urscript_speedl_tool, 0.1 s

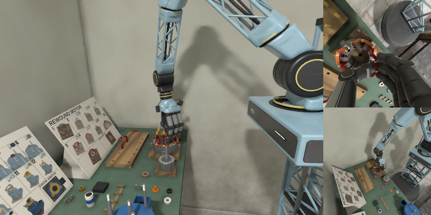R 33 407 866, 11 98 -16, 56 -19 -80, 4, tips 0 -14 175, 30 7 177, 0 13 179, -30 8 177. Base. Camera 1292, -1 30 95, 100 4 0

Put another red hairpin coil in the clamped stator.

speedl(in_tool([-0.001, -0.006, 0.024, -0.01, -0.01, 0.08]), a=5)
rq_move(255)
set_thumb([0.000, 0.000, 0.000])
set_index([0.000, 0.000, 0.000])
set_middle([0.000, 0.000, 0.000])
set_ring([0.000, 0.000, 0.000])
set_base([0.000, 0.000, 0.00])
